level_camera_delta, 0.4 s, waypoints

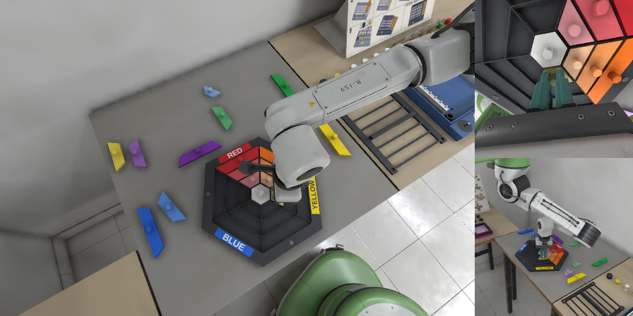R 104 574 161, 0 100 0, 0 0 100, 12. Base. Head -45 66. Camera 608, 0 91 41, 100 0 0

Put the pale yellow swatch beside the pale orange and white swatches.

R500501500500501500513 B500500500
